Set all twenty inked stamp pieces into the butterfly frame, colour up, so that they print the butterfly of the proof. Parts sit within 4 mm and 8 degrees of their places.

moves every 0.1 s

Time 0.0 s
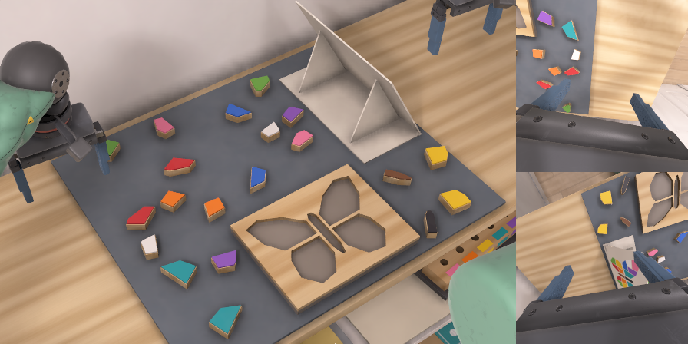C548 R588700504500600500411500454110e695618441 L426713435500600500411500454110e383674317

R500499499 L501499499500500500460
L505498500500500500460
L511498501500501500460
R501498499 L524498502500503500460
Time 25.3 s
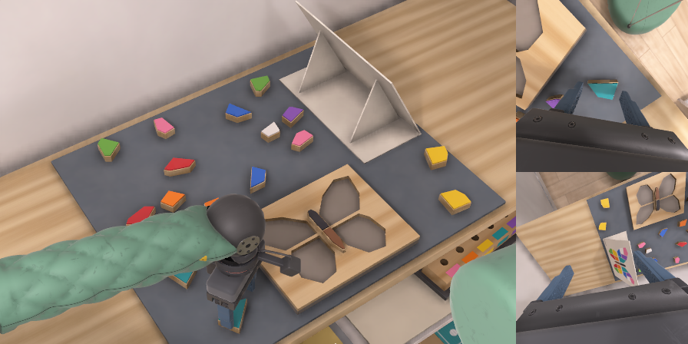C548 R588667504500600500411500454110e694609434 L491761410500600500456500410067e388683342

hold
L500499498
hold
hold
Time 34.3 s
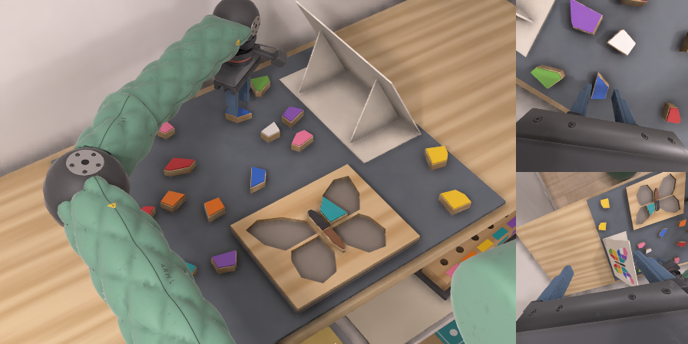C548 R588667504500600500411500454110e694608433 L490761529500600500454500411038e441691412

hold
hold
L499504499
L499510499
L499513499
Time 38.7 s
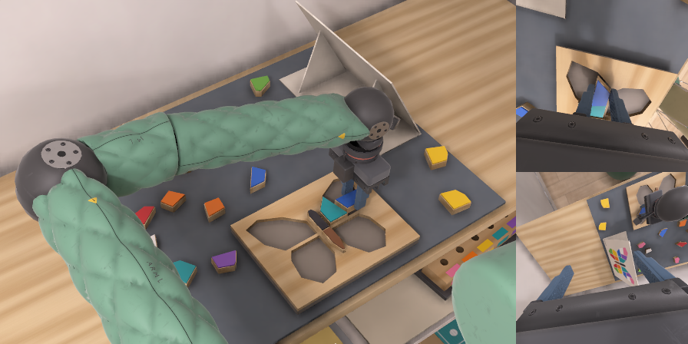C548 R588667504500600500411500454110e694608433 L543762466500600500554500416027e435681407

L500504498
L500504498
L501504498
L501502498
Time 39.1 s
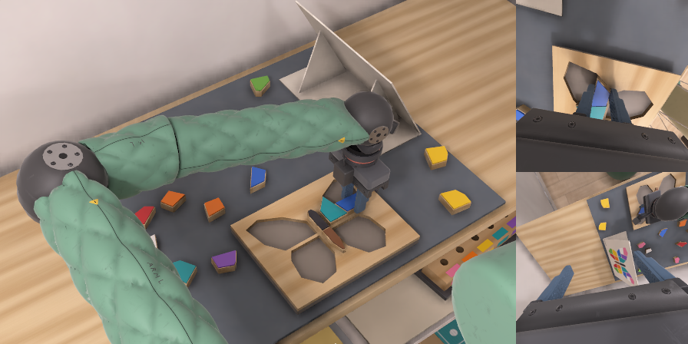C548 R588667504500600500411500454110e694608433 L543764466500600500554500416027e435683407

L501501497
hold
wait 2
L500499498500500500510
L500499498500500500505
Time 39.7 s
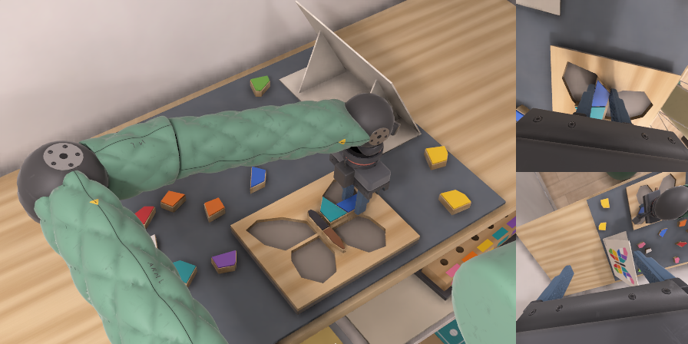C548 R588667504500600500411500454110e694608433 L544764466500600500554500416027e435683407

hold
L500499499
L500496499
L500491499
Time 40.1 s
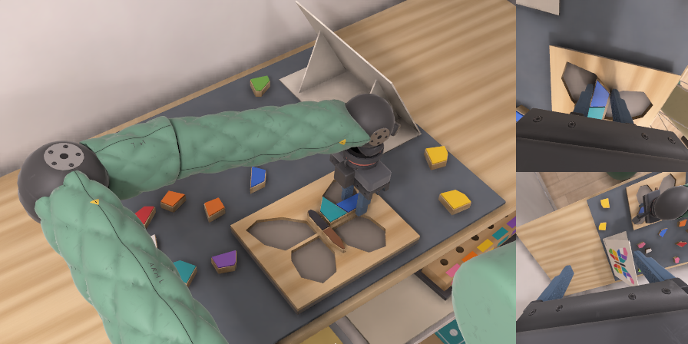C548 R588667504500600500411500454110e694608433 L544764465500600500554500416032e435683407

L498486501500498500500
L495482505500495500500
L487483515500487500516
L477486529500476500500
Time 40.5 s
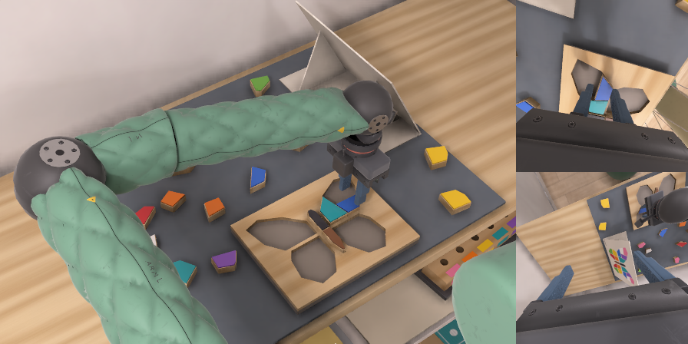C548 R588667504500600500411500454110e694608433 L542758468499600500561500421032e434680407

L466492543501465500500e499499499
L459496552501457500500e501501501
L454498557500452500500e504505504
L454499558500452500500e508507507
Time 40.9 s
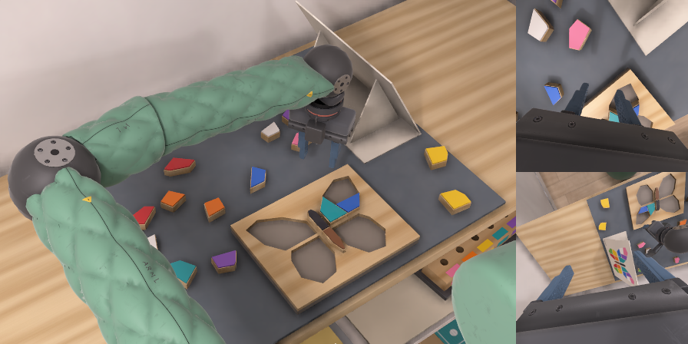C548 R588667504500600500411500454110e694608433 L525756490500600499595500469048e433679406

L456500555501454500500e512507510
L458502553501456500500
L465505543501463500500
L477508529501475500500
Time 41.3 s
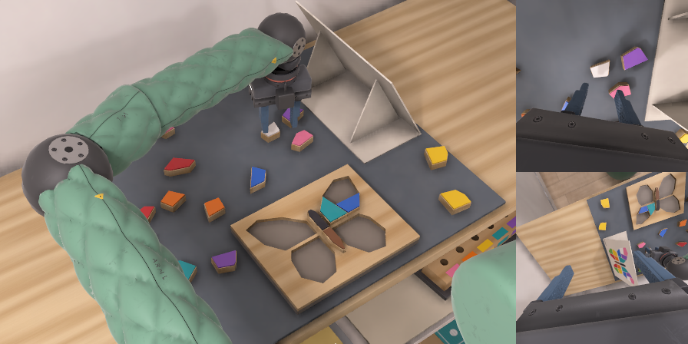C548 R588667504500600500411500454110e694608433 L509758512501600499595500530048e437681409

L488508515501487501500
L495507505501495501500
L500504500
hold
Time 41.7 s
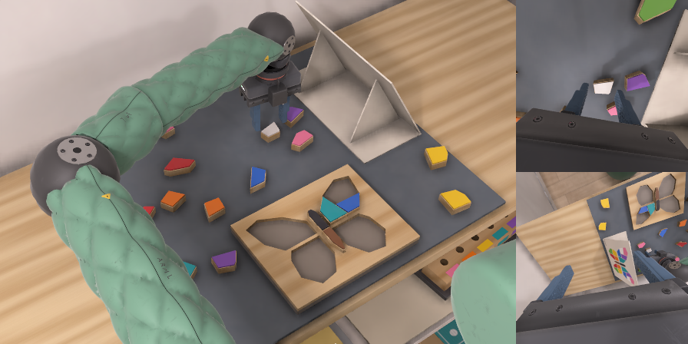C548 R588667504500600500411500454110e694608433 L505761516500600500591500541048e438683410

L500499499500500500500
hold
hold
L500504498
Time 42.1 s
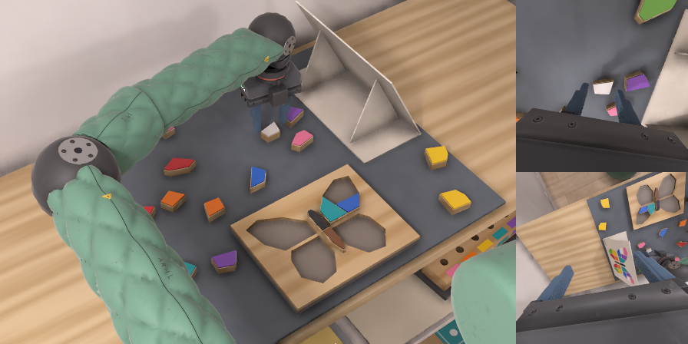C548 R588667504500600500411500454110e694608433 L506761516500600500591500541048e439684410

L499509498
L499512499
L499510499
L500507499
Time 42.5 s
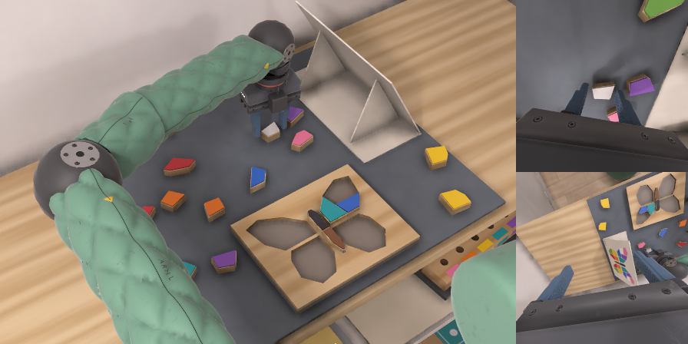C548 R588667504500600500411500454110e694608433 L505766516500600500591500541048e439686411

L500503499500500500486
hold
hold
hold
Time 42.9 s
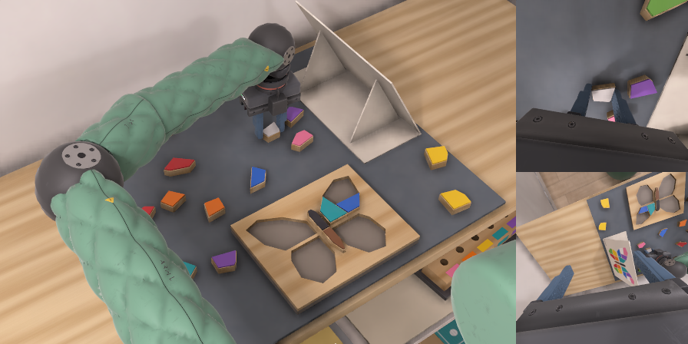C548 R588667504500600500411500454110e694608433 L505767516500600500591500541037e439687411

L500497498
L500491498501500500496
L500482498
L503473495
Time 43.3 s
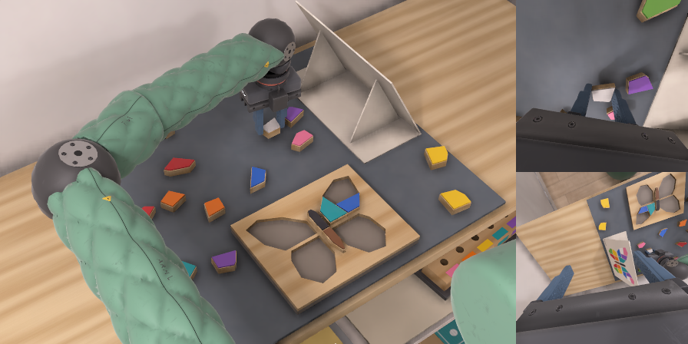C548 R588667504500600500411500454110e694608433 L506763516500600500591500541037e438685410

L508469489
L520474475499501500500
L532482461
L542492448500502500500
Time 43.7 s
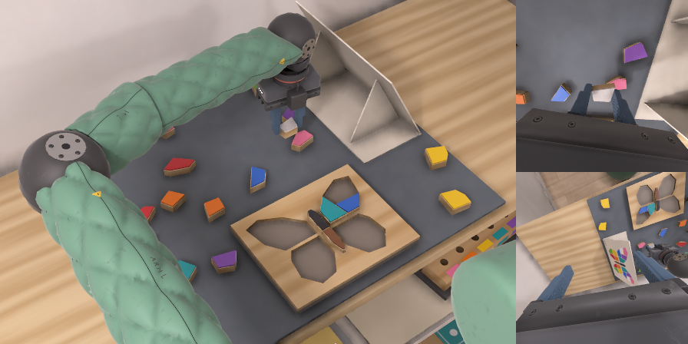C548 R588667504500600500411500454110e694608433 L516754504500600500592500540037e436679408

L549496441500503500500e499492498
L552499438
L549499441499502499500
L538501453
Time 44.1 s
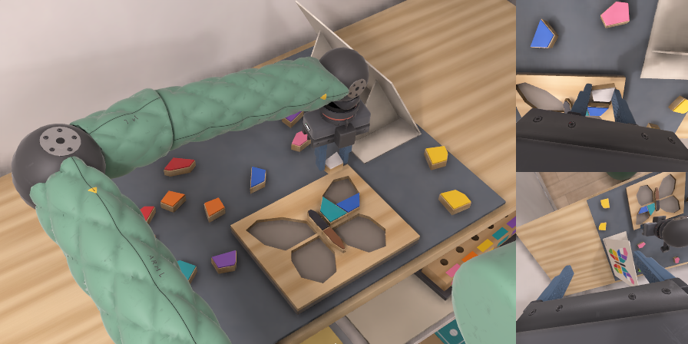C548 R588667504500600500411500454110e694608433 L536754480500600500593500537037e435674407

L527504467
L515508482500501500500
L506510492500501500500
L501507498
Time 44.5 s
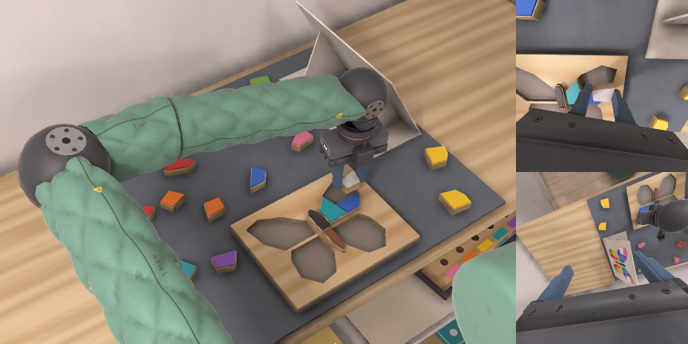C548 R588667504500600500411500454110e693608433 L541758473500600500593500536037e437676408

L500505499
hold
hold
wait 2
L499499499
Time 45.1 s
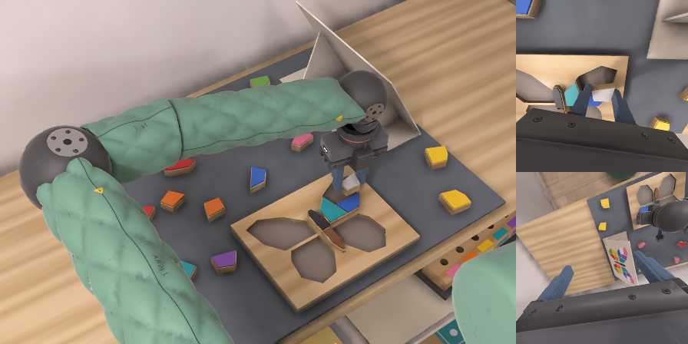C548 R588667504500600500411500454110e694608433 L541759473500600500593500536037e437677408

L499501499
L499502499
L499503499
L499503499
